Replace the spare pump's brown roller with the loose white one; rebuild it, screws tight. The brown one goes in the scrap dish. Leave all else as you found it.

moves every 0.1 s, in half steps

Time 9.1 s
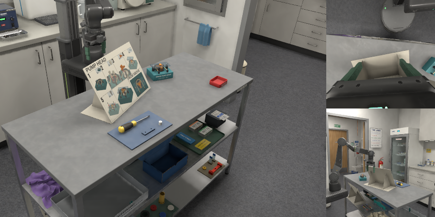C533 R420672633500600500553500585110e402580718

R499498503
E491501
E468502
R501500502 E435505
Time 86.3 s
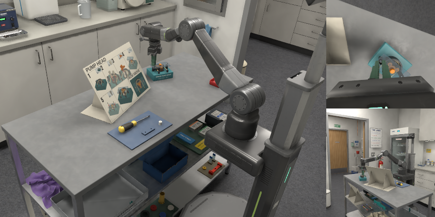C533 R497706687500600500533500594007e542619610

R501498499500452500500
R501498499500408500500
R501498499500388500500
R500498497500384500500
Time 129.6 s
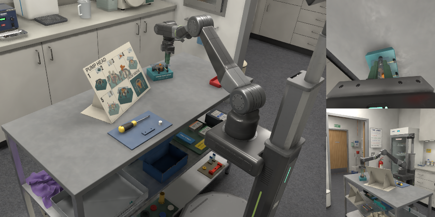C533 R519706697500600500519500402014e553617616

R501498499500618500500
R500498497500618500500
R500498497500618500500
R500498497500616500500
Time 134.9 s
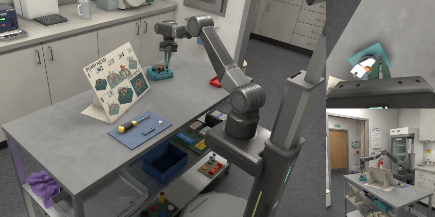C533 R519705697499600500600501506008e553617616

hold
R501500499
R501502499500500500512
hold
hold
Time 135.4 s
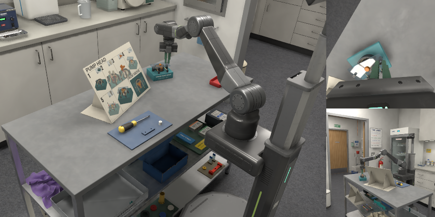C533 R519706697500600500600500506008e553617616

hold
hold
hold
R500496497
R500484497
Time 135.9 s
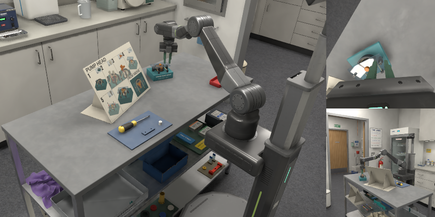C533 R519706697500600500600500506020e553617616

R501472496500504500540
R501474496501532499540
R503484497503564500540
R501492496503584500540
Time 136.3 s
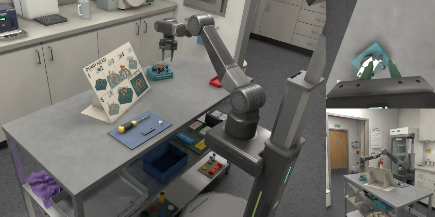C533 R519701697500600501598500482053e554615615

R503494494504592498522
R501494490503596497500
R501494490503598497500
R500496489503598497500
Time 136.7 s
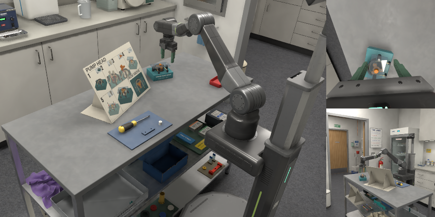C533 R519700696502600502563500423075e553613613

R498498487503596494500
R497496489501596493500
R494496489501598493500
R492496488500598492500
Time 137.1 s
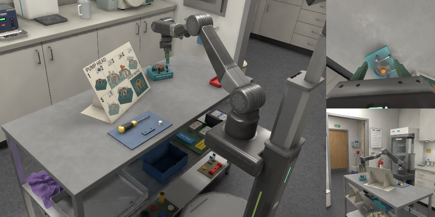C533 R518700694508600500496500400075e551615613

R492496488497596489500
R491498489494596489500
R488498489493596490500
R487496491490596490500
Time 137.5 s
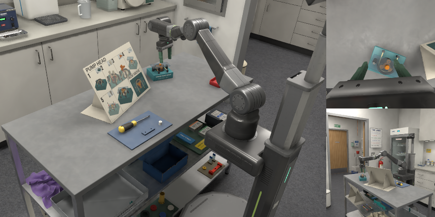C533 R516700692512599489431500427075e548622616

R487496491486596492500
R486496492484596493500
R484496493484596496500
R486496495482596499500
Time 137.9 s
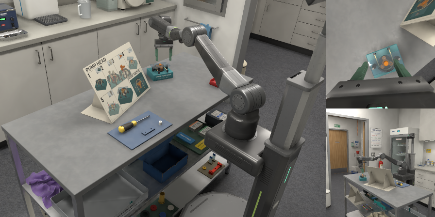C533 R512699690503596472400500490075e548632622

R486496498477594504500
R486494498472592509500
R483494498471590517500
R484494499470590524500
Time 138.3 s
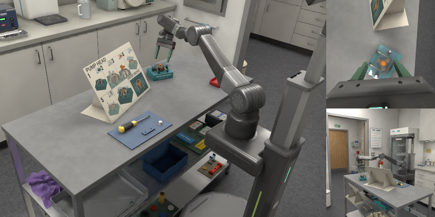C533 R509699690474588461417500556075e556630626

R486494501473586526500
R492502500481564523500
R493512499491540516500
R496512499496520507500
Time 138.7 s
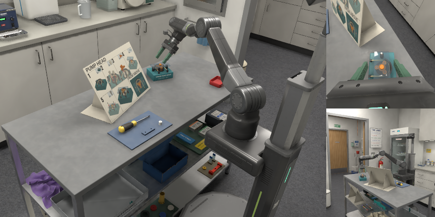C533 R507700691443576469452500588075e565620625

hold
R501498499501500501500
hold
R501498496
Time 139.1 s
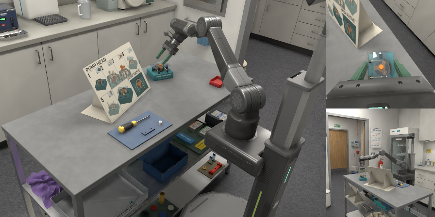C533 R506700691441575470455500589075e565620625

hold
hold
R499508499
R497516497500502500500
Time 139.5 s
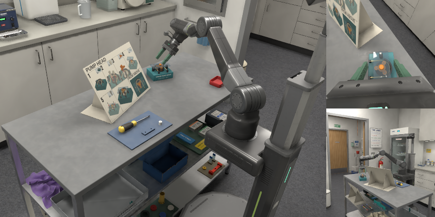C533 R506701691441575470455500589075e565620625

R497522497
R500520497
R500520497
R500516497
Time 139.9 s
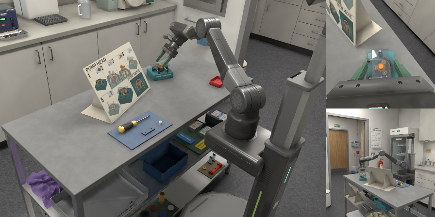C533 R506706691441575471455500590075e565622626

R500510497
hold
hold
R500496497500500500460
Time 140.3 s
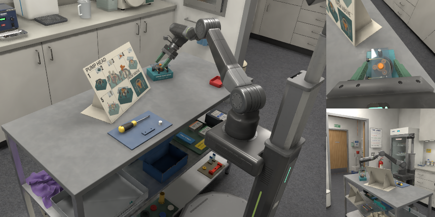C533 R506707691441575471455500590075e564622626

R500498497500500500460
R500498497500500500460
R500498497500500500460
R500498497500500500490
R500498497500500500490
R500498497500500500490
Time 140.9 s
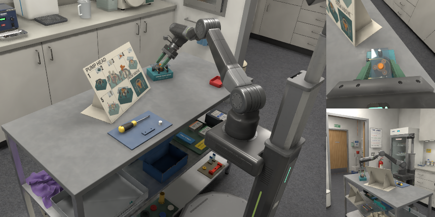C533 R506707691441575470455500590055e564623626

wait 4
R500478497
R504460493
R516458471
R532472445
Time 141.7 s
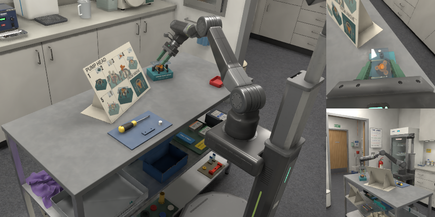C533 R507702689441575471456500590055e566617624

R548482416
R560494397
R560510397
R552528412
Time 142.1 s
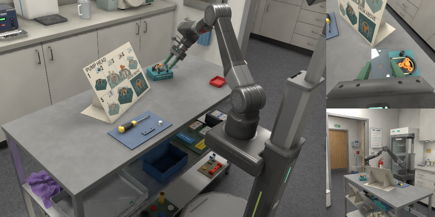C533 R519700669441575471456500590055e572600613

R535556439
R519578465
R508592483
R504592493
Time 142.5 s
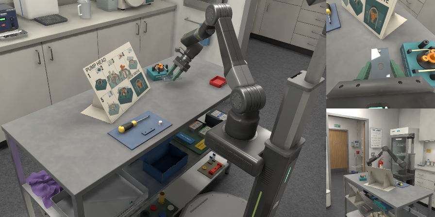C533 R524716661441575470455500589055e572603615

R503564497
R501532499
R500510497
R500502497
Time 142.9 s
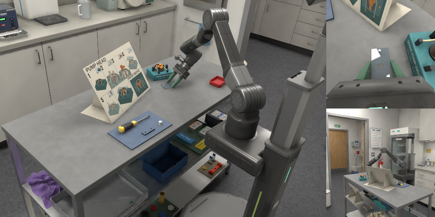C533 R524725661441575470455500590055e571608619

hold
hold
R500500497500500500520
hold
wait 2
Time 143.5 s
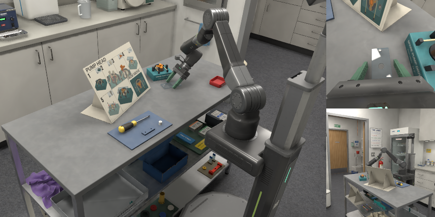C533 R524725660441575471456500590074e571608619

hold
hold
R499494499
R499482499
R499464499
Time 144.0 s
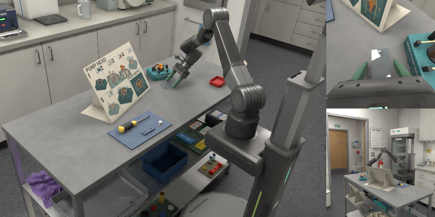C533 R524723661441575471456500590075e571607619

R500448497
R500434497
R500418497
R496414504500502500500
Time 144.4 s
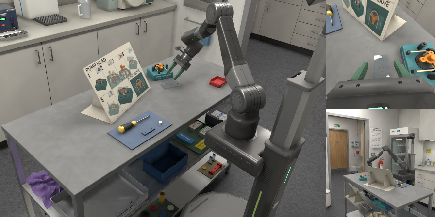C533 R524708661441575471456500590075e573600613

R489422517500508500500
R475444542500522500460
R456468574500538500460
R443486597500548500460
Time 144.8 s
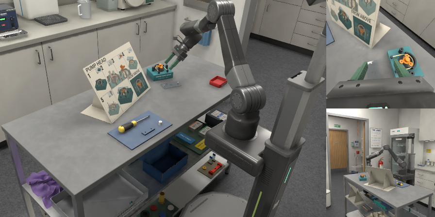C533 R518698670437576480470500596075e574596609

R436496610501554501500
R445504597501548501477
R463512566501534501500
R477514536503520500500
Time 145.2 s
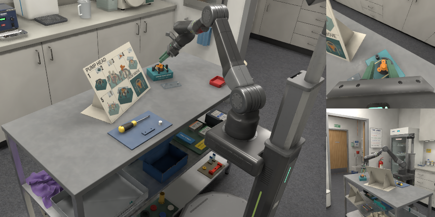C533 R507699690434575501502501600034e568603614

R491508513503510500500
hold
hold
R501498499
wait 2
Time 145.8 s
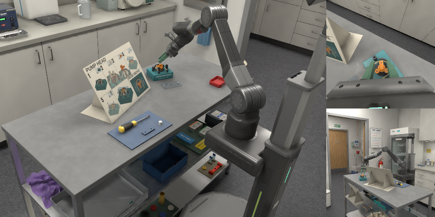C533 R506700692434575504507500600034e568604614

hold
R501508499
R501518499
R501522499
R500522497
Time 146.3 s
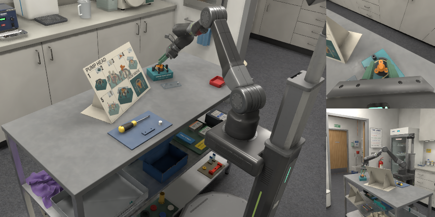C533 R506704692434575504507500600034e567605615

R500520497
R500516497
R500508497
hold
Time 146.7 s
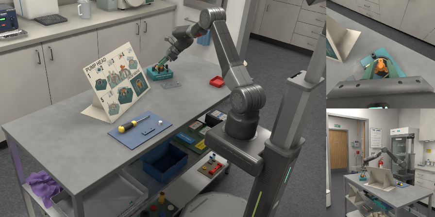C533 R506707692434575504506500600034e567607616

hold
R501498499500500500466
hold
hold
hold
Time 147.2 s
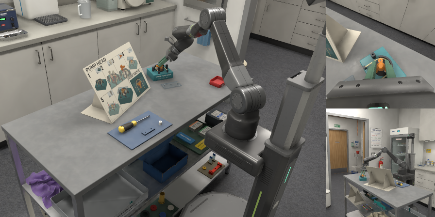C533 R506707692434575504506500600015e567607617

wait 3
R500498497
hold
hold
R500484497
R503472497
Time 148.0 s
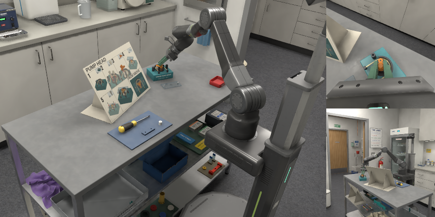C533 R506705692434575504507500600014e567607616

R520466496500502500500
R544470494500506500500
R580482490500510500500
R607492488500514500500
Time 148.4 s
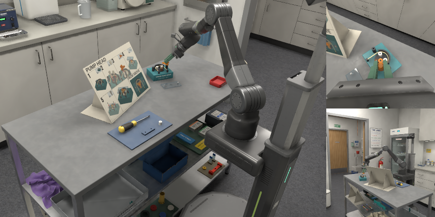C533 R518701691435575508512500599014e572600613

R620498486500516500500
R617502486499516499500
R601514488499514499500
R583530490500510500500
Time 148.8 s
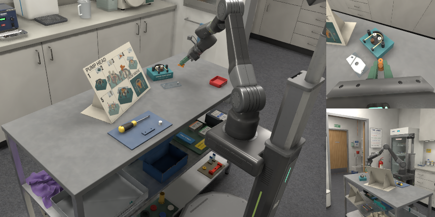C533 R542703689436575515523500597014e585594611

R554554492500506500500
R527572495500504500500
R508582497
R503574497
